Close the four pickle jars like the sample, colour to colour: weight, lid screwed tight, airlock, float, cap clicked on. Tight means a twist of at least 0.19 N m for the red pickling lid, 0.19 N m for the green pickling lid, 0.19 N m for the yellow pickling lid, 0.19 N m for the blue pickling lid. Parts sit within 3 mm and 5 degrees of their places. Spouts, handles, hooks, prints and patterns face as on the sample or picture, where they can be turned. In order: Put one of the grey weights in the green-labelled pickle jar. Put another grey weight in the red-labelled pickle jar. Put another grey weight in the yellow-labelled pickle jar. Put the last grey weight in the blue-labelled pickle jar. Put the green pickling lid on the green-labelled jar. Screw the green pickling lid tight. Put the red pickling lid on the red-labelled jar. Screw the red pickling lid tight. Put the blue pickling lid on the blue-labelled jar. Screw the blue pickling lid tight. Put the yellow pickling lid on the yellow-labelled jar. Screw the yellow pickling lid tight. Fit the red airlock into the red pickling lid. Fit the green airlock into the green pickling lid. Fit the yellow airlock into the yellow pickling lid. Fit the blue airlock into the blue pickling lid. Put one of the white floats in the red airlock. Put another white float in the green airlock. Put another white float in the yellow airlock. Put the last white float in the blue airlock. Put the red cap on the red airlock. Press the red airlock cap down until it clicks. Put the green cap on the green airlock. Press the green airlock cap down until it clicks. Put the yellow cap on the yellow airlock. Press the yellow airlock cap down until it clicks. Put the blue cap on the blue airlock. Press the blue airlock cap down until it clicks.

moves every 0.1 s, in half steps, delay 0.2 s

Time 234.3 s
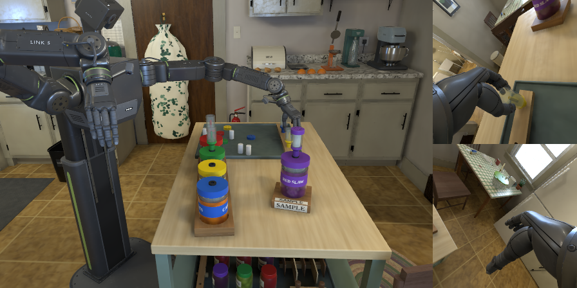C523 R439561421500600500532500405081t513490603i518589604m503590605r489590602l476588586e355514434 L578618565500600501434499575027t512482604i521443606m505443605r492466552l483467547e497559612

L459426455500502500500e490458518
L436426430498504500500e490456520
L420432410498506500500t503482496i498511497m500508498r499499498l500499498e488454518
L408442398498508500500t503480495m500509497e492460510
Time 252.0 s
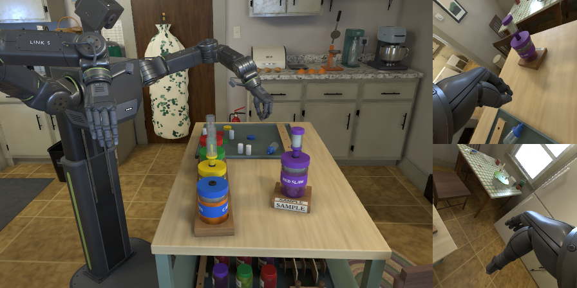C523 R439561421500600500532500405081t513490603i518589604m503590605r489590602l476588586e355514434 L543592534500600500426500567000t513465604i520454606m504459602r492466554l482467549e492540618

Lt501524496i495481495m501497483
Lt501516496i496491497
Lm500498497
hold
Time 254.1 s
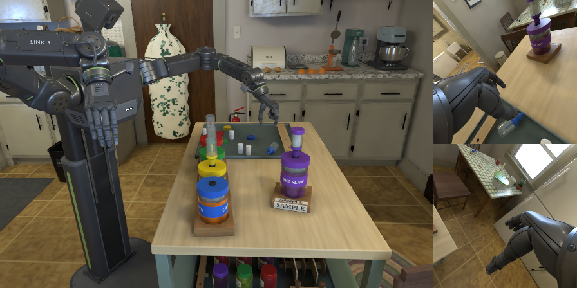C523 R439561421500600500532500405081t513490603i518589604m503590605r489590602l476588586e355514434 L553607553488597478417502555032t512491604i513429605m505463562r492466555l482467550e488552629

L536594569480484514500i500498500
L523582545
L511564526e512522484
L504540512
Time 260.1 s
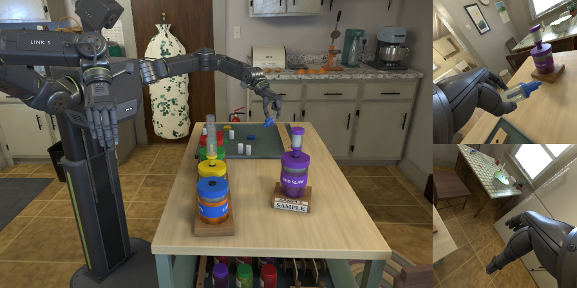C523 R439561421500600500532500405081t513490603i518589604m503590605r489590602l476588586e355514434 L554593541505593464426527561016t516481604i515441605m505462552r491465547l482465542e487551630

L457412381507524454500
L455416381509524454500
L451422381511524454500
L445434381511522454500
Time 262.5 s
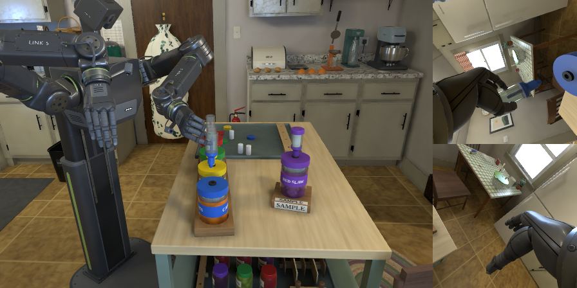C523 R439561420500600500532500405081t513490603i518589604m503590605r489590602l476588586e355514434 L495578443588542479518512598016t516481604i515441605m505462552r491465547l482465542e484531543

hold
hold
hold
hold
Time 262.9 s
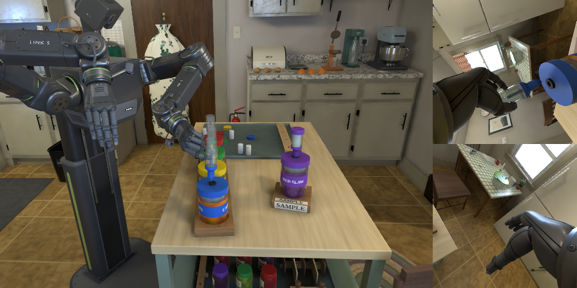C523 R439561421500600500532500405081t513490603i518589604m503590605r489590602l476588586e355514434 L494586443588542478519512598016t516481604i515441605m505462552r491465547l482465542e484537539

hold
hold
L498498504
L500498506
L500498508
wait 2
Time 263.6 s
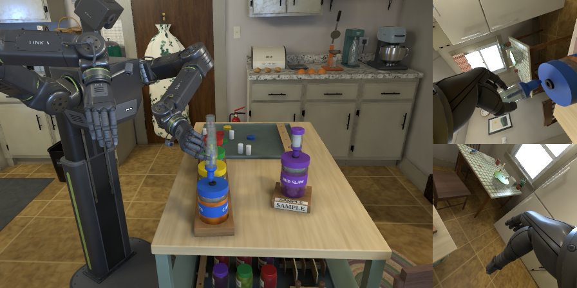C523 R439561421500600500532500405081t513490603i518589604m503590605r489590602l476588586e355514434 L494586443588542478519512598016t516481604i515441605m505462552r491465547l482465542e484537539

L500498504
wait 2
L500500502508500496500e500506498
L500502502514500494500e500514494
L500506502518500492500
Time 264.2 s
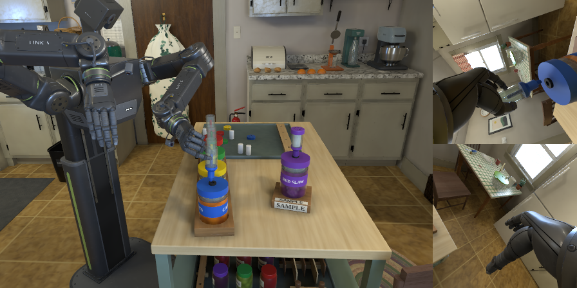C523 R439561421500600500532500405081t513490603i518589604m503590605r489590602l476588586e355514434 L495586443588542478519512598016t516481604i515441605m505462552r491465547l482465542e484537540

L498506502518500492500t501474491r500499500
L498504502
hold
hold
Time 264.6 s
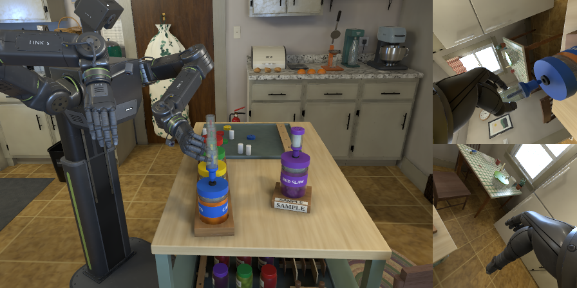C523 R439561421500600500532500405081t513490603i518589604m503590605r489590602l476588586e355514434 L495587443590540482519502598016t516481604i515441605m505462552r491464547l482465542e484538539

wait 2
L498500504
L498502504
L498506504
L498510502
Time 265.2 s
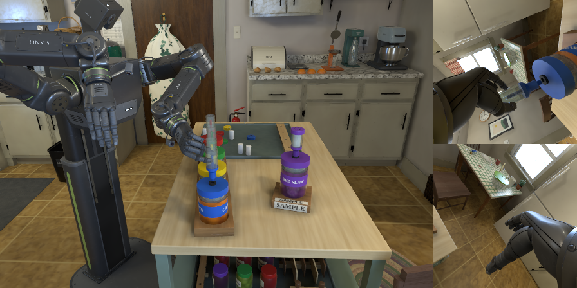C523 R439561421500600500532500405081t513490603i518589604m503590605r489590602l476588586e355514434 L495588443590539482519500598016t515481604i515441605m505462552r491464547l482465542e483538538

L498512502
L498514502
L498514504
L500514504
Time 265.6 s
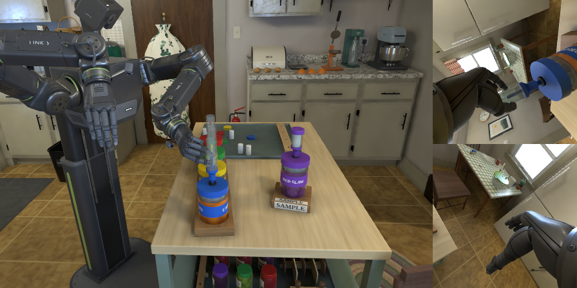C523 R439561421500600500532500405081t513490603i518589604m503590605r489590602l476588586e355514434 L494589443590539482519500598016t515481604i515441605m505462552r491464547l482465542e483539538

L500512504
hold
hold
L498502504
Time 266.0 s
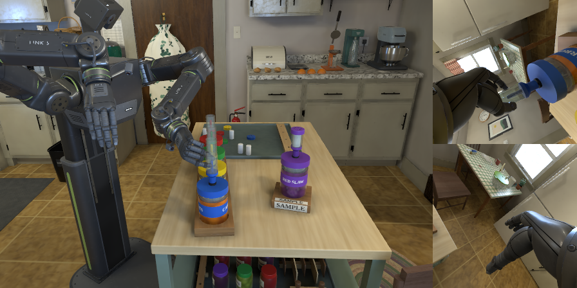C523 R439561421500600500532500405081t513490603i518589604m503590605r489590602l476588586e355514434 L494591443590539482519500598016t515481604i515441605m505462552r491464547l482465542e483541538

hold
hold
L500498502
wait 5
L500500504500502500500t503483495i501518494
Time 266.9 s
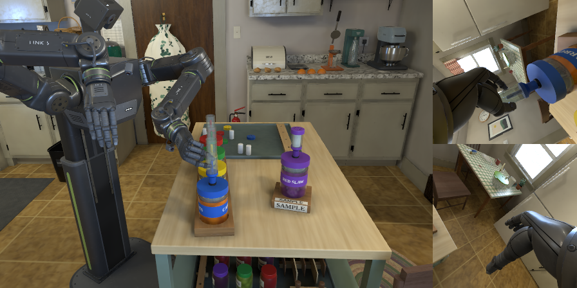C523 R439561421500600500532500405081t513490603i518589604m503590605r489590602l476588586e355514434 L494592443590539482519500598016t514481604i515441605m505462552r491464547l482465542e483541538

L500500504500504500500t501496499i500504499
Lt500501500i500499500
L500498504i500498500
Lt500502500
Lt500502500i501498500
L498496502t500507500i500493500m500501502r500500501l500500501
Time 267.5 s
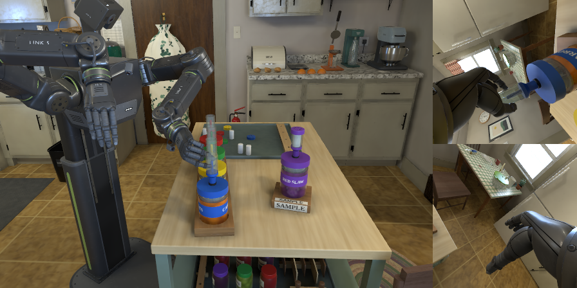C523 R439561421500600500532500405081t513490603i518589604m503590605r489590602l476588586e355514434 L494592443590539481520500598020t514483604i515439606m505462552r491464547l482465542e484541538

L498492504t499511500i499488500m500501505r500500503l500502504
L498480504t499509500i498491500r500501504l500501503
L500466504i498495500m500500505r500503504l501501505
L500454504t499502500m500500505r500502505
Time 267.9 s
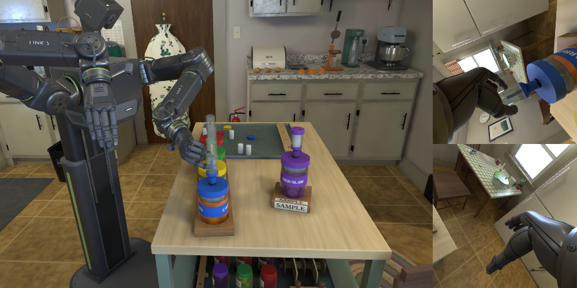C523 R439561421500600500532500405081t513490603i518589604m503590605r489590602l476588586e355514434 L494591443590539481521500598032t514491604i515430606m505463555r491464549l481466545e484541539

L500450502500500504500m500500505l501501503
L500458502500500512500l500501502
L500472502501498522500r500500502l500500501
L502480504501498532500l500500501
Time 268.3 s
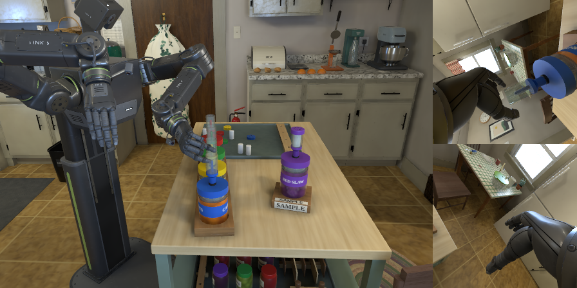C523 R439561421500600500532500405081t513490603i518589604m503590605r489590602l476588586e355514434 L495586443590540481521500598036t513494604i513427606m505463561r491466554l482467549e484538540

L504486504501496538500
L504488504501496542500e506490514
L504488504501494546500
L504488502501494548500
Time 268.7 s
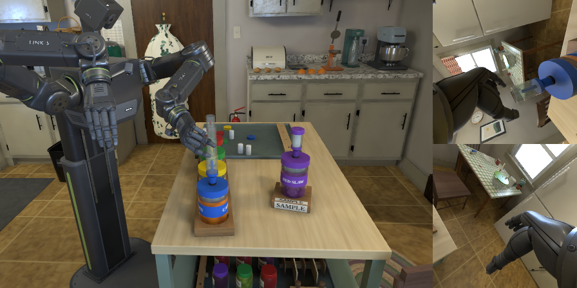C523 R439561421500600500532500405081t513490603i518589604m503590605r489590602l476588586e355514434 L495583443582554483519503598037t513495604i513427606m505463562r491466556l482467550e485535542

L504488502503494550500
L504488502503494552500
L506488502503494552500
L506488502503494552500
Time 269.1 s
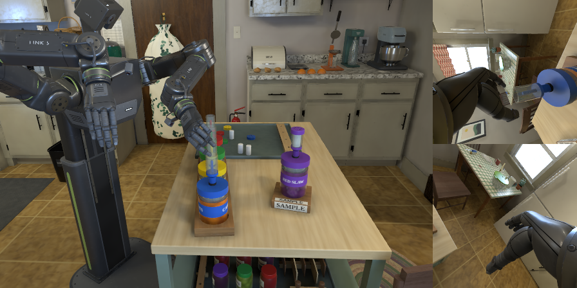C523 R439561421500600500532500405081t513490603i518589604m503590605r489590602l476588586e355514434 L495582443569571486515505599037t513495604i513427606m505463562r491466556l482467550e486535544

L506488502503492550500
L506490502503492550500
L506490504503492550500
L506490504505492550500
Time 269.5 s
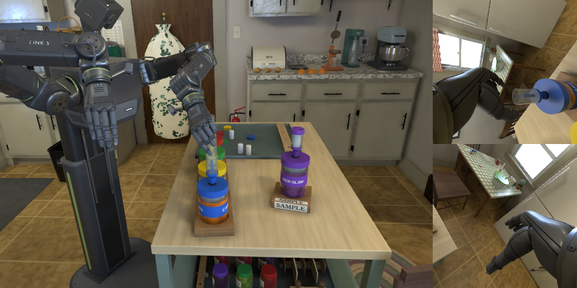C523 R439561421500600500532500405081t513490603i518589604m503590605r489590602l476588586e355514434 L495581443548587490510506599037t513495604i513427606m505463562r491466556l482467550e487536545

L506492504505492550500
L506492502507492548500
L506494502507492544500
L504494502505494536500
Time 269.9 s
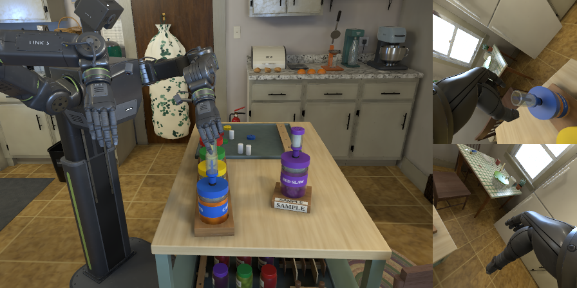C523 R439561421500600500532500405081t513490603i518589604m503590605r489590602l476588586e355514434 L496580443524597494504505600037t513495604i513427606m505463562r491466556l482467550e488540544

L502496504505496528500
hold
hold
hold
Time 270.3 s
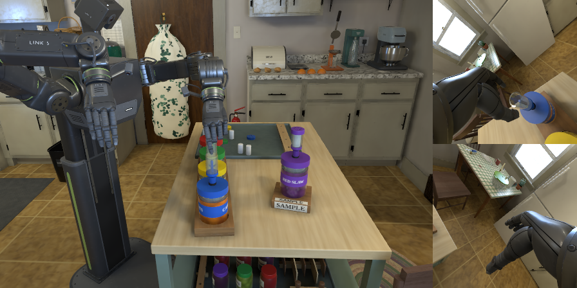C523 R439561421500600500532500405081t513490603i518589604m503590605r489590602l476588586e355514434 L496579443503600498500502600037t513495604i513427606m505463562r491466556l482467550e487544541

hold
hold
Li500499500m500500501
Lt500503501i501495501m500500510
Lt500509500i504489500m499490528
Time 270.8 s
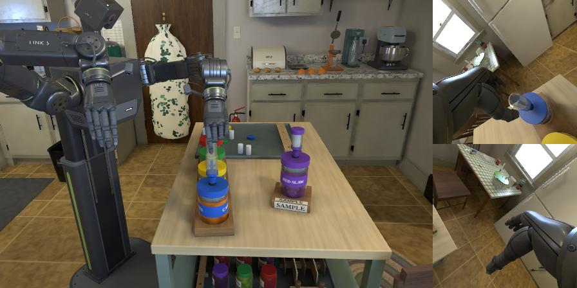C523 R439561421500600500532500405081t513490603i518589604m503590605r489590602l476588586e355514434 L496579443500600499500501600037t513495604i513427606m505463562r491466556l482467550e486544540

Lt500514499i505486498m499465539
Lt500513498i506489498m500453531
Lm501460516
Lm501475503
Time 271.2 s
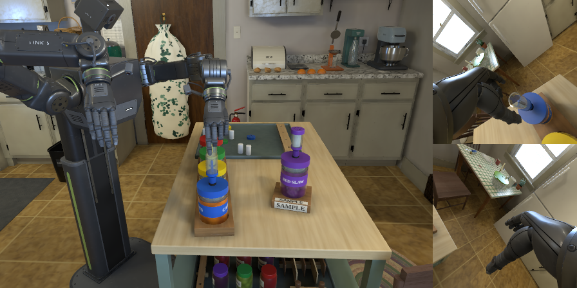C523 R439561421500600500532500405081t513490603i518589604m503590605r489590602l476588586e355514434 L496579443500600499500501600070t512507604i518413605m504435602r491466556l482467550e486544540

hold
hold
hold
L500508504t500490502i500505501m500505500
